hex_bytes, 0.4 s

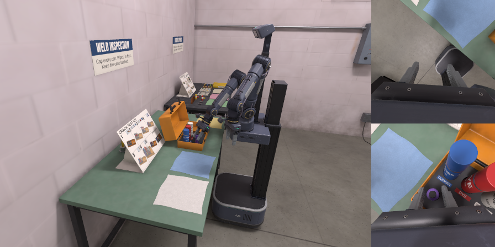R 96 714 1375, -48 84 -25, -46 1 89, 39. L 284 591 1108, 0 100 0, -30 0 95, 66. Base. Camera 804, 1 40 92, 100 -2 0

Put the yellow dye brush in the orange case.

80383F5C2800800800A4580080080080080080065F800800800
